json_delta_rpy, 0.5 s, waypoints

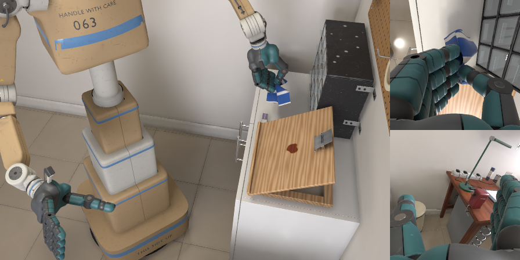R 543 -292 973, 91 39 -9, 40 -87 29, 156, tips 0 -96 181, 43 93 184, 14 93 184, -14 93 184, -43 93 184. L 333 578 981, 21 32 -92, 63 67 38, 0, tips 0 20 178, 43 -2 183, 14 -2 183, -14 -2 183, -43 -2 183. Camera 1192 -310 1920, -60 36 -71, 53 85 -1

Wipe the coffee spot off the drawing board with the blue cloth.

{"right": {"position": {"x": 0.1, "y": -0.1, "z": -0.4}, "rotation": {"roll": 0.1, "pitch": -0.1, "yaw": 0.0}}, "left": {"position": {"x": 66.7, "y": -106.8, "z": 2.5}, "rotation": {"roll": 1.3, "pitch": -2.7, "yaw": -1.2}, "thumb": {"thumb_x": 0.0, "thumb_y": -22.2, "thumb_z": -10.0}, "index": {"index_x": 0.0, "index_y": 9.7, "index_z": -4.3}, "middle": {"middle_x": 0.0, "middle_y": 9.7, "middle_z": -4.3}, "ring": {"ring_x": 0.0, "ring_y": 9.7, "ring_z": -4.3}, "little": {"little_x": 0.0, "little_y": 8.4, "little_z": -4.5}}}
